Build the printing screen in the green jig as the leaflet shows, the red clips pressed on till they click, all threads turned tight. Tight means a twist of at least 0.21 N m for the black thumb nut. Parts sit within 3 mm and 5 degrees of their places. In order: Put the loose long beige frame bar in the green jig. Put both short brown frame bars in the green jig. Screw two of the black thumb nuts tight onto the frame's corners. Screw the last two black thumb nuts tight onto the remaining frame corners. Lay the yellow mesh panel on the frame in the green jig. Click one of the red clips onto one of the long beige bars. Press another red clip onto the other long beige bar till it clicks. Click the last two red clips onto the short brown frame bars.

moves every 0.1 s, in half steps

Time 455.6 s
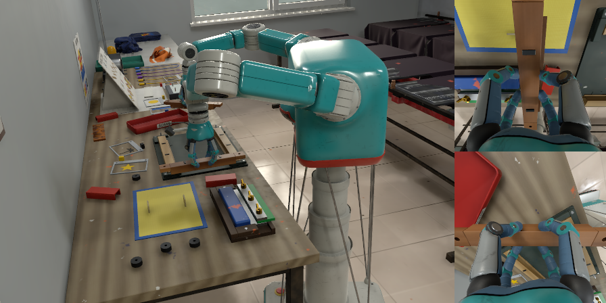C525 R455643681500600500546500411039t500474623i526500622m500527622r473500623e525583704 L474644544500600499415501553039t500525623i528500623m500472623r474500622e492563476

R490500425500454500500 L492498626m502522491
R490506425498454499500 L494496629m502522491
R490520431498454499500e470510473 L494502627m502522491
R490534437500452500500 L492514626m502522491
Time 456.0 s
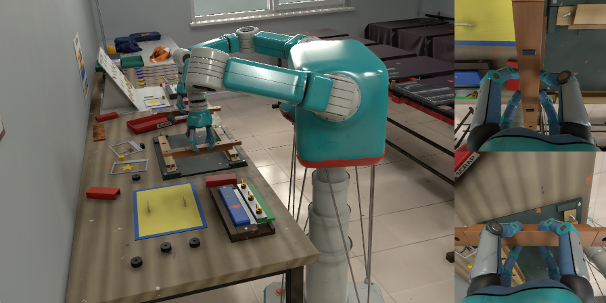C525 R452647666500600500574500433039t500474623i526500622m500527622r473500623e518585699 L472645572500600499415501553039t500525623i528500623m500472623r474500622e486566502

R492544452500458500500 L494534606m502522491
R497550472500470500500 L496558574m502522491
R501544488500484500500 L498562539m502522491
R502530494499494502500 L502550515m502522491
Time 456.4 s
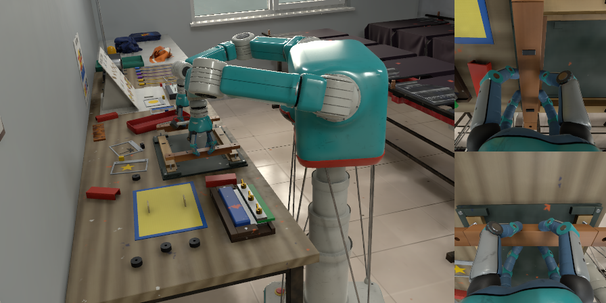C525 R451657660500600500586500449039t500474623i526500622m500527622r473500623e514591695 L471657586501600499415501553039t500525623i528500623m500472623r474500622e485576519

R502516499 L501530502m502522491
Lm502522491
L502500499m503522491
Lm503522491
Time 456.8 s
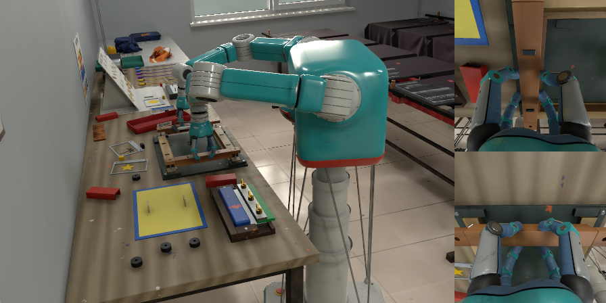C525 R451659660500600500586500449039t500474623i526500622m500527622r473500623e514592695 L472660586500600499415501553039t500525623i528500623m500472623r474500622e485579520

R502496501 Lm503522491
Lm503522491
Rm499479491 L502496501m503522491
R499498502 L501496502502500501500m503522491
R499500504501500502500m499479491 L501496504504500501500m503522491
R499504502m499479491 L499502502m503522491
